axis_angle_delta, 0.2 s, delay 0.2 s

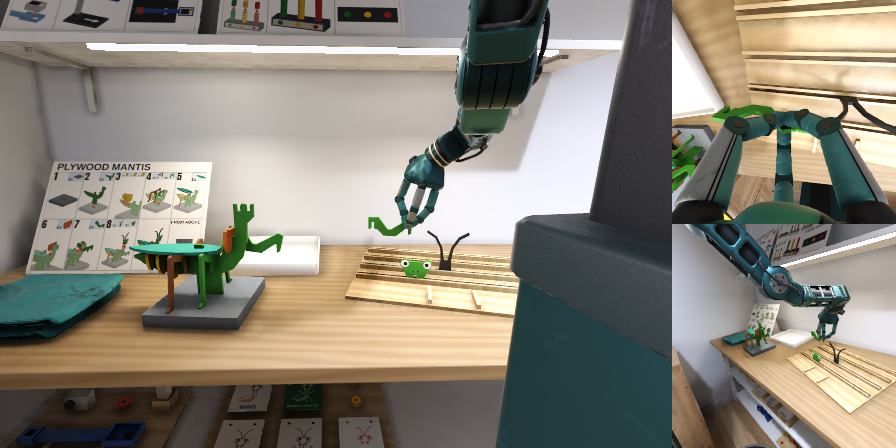R 577 -136 893, 10 24 -97, -80 -56 -22, 2, tips 0 -7 151, 6 3 151, -12 7 152. Base. Camera -142 180 1073, 95 -18 -24, -19 -98 0

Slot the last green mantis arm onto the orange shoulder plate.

position: -3.0 1.9 1.9; rotation: 0.83 -0.17 0.53 0.9; gripper: 0.5; thumb: 0.0 1.2 -0.8; index: -1.9 -1.1 -1.4; middle: 2.2 -1.3 -1.5
base: 0.0 0.0 0.0
